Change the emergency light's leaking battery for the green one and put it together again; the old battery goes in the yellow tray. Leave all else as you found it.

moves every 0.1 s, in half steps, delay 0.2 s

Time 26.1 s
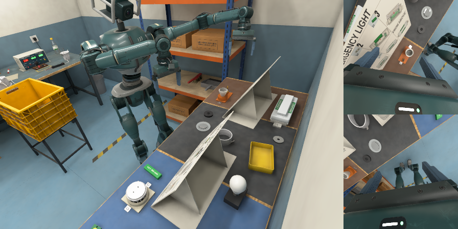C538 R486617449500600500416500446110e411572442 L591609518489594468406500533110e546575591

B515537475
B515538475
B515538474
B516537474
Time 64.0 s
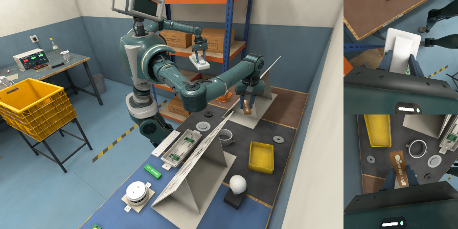C538 R574638425500600500401500512029e510589385 L543647599507594466402500480043e467580635

R536524405
R529554425
R521582450
R512596476
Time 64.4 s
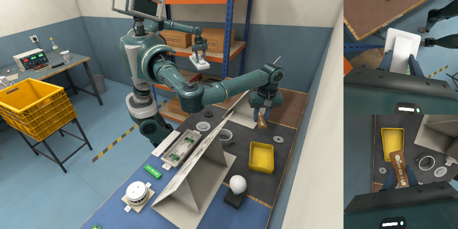C538 R582640402499600500401499512029e509589385 L543647599507594466402500480043e467580635

R505596494
R502580501
R500556503
R500528503
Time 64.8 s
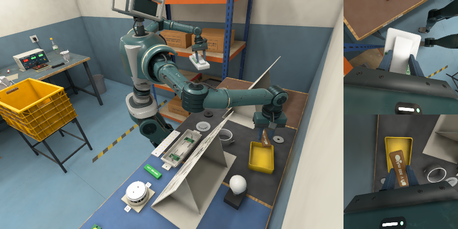C538 R585659395499600500401499512029e512590386 L543647599507594466402500480043e467580635

hold
R499500502
hold
R500500500
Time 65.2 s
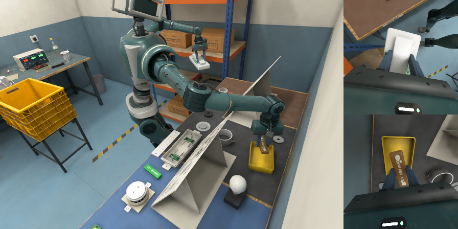C538 R585667395500600500401500512029e513591386 L543647599507594466402500480043e467580635

hold
R500502500
R504522498
R510544495
R510560495
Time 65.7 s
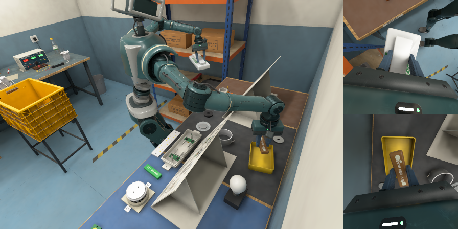C538 R585668395500600500401500512029e513591386 L543647599507594466402500480043e467580635

R507568495
R504560498501500498500
R500546500
R500534500
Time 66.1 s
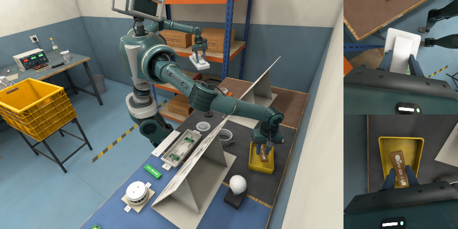C538 R586681394500600500401500512029e519593389 L543647599507594466402500480043e467580635

R500526500
R500514500
hold
hold
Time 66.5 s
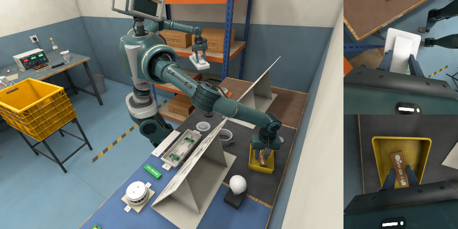C538 R587689394500600500401500512029e522595391 L543647599507594466402500480043e467580635

R500500500500500500512
hold
hold
hold
hold
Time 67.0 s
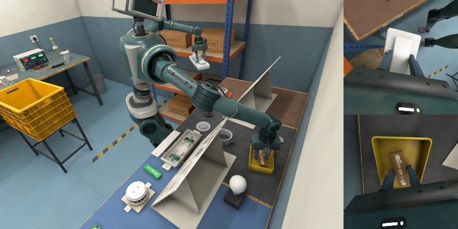C538 R587689394500600500401500512039e522595391 L543647599507594466402500480043e467580635

hold
R500476500
R498450499
R498434499500496500500
R500426500500490500500
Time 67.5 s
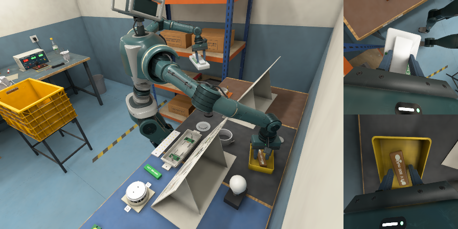C538 R587687394500600500401500512041e521595391 L543648599507594466402500480043e467580635

R499410502500482500500
R496394507500474500519
R479400534500460500500
R459420567499448502500
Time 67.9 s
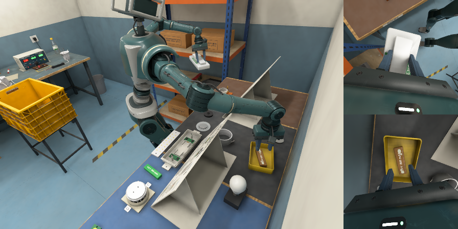C538 R586670394501600500400501504041e515591387 L543647599507594466402500480043e467580635

R444454594499442502500
R437484609499442502500
R433500616502442501500
R432502618502442501500
